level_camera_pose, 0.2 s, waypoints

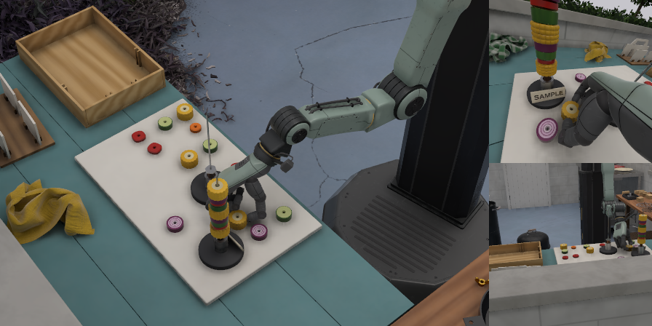R -39 1501 1174, 0 91 -42, -100 0 -1, 25, tips 22 24 130, 22 85 130, 8 52 87, -14 49 78. Camera 2275, -1 74 67, 100 1 0
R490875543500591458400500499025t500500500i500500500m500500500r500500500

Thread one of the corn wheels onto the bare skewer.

R490871544500591458400500499009t501507497i501493499m500500496r500500496
